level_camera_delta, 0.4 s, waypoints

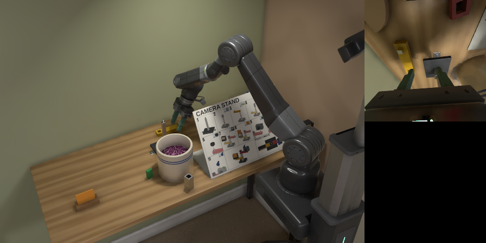R -85 1112 1477, -40 90 -19, 42 0 -91, 58. Base. Camera 1191, -3 60 80, 100 5 0

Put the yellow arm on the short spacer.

R486513559502504496500 B500500500
